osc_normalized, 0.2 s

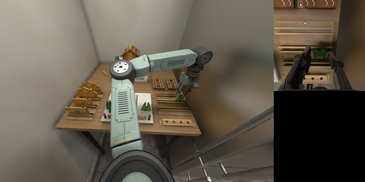R 654 -289 91, 0 0 -100, -4 -100 0, 44. Base. Head 0 43. Camera 239 0 503, 73 0 -68, 0 -100 0

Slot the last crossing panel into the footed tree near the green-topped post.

[0.001, -0.002, -0.015, 0.000, -0.006, 0.000, 0.65, 0.000, 0.000, 0.000, 0.000, 0.000]
